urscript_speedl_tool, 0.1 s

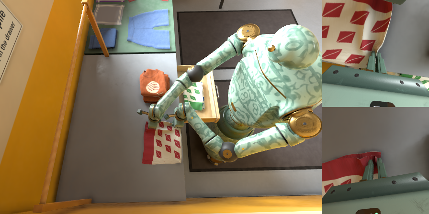R -74 1080 373, -22 98 1, 4 0 100, 12. L 70 1080 374, -24 97 -4, 3 4 100, 4. Base. Camera 1896, -1 91 41, 100 1 0

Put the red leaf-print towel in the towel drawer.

speedl(in_tool([-0.004, -0.017, -0.001, 0.00, 0.00, 0.00]), a=5) # right
rq_move(241) # right
speedl(in_tool([0.000, 0.000, 0.000, 0.00, 0.00, 0.00]), a=5) # left
rq_move(255) # left
set_base([0.000, 0.000, 0.00])
